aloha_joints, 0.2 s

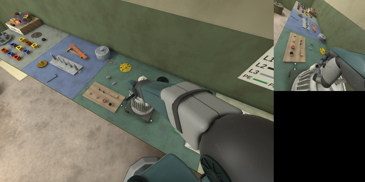R joints -80 25 113 5 0, 143 549 1003, 0 0 -100, 18 98 0, 4, tips 17 33 107, 18 62 108, 6 43 74. Torso joints 672. Base. Head 58 58. Camera -24 232 1609, 28 45 -85, 85 -53 0
[-1.392, 0.429, 1.975, 0.091, -0.001, 0.04, 0.017, 0.033, 0.107, 0.018, 0.062, 0.108, 0.006, 0.043, 0.074, 0.672, 0.000, 0.000, 0.000, 1.013, 1.012]

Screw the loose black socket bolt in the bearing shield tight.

[-1.400, 0.434, 1.966, 0.097, -0.046, 0.05, 0.015, 0.033, 0.107, 0.017, 0.062, 0.108, 0.006, 0.043, 0.074, 0.671, 0.000, 0.000, 0.000, 1.012, 1.011]
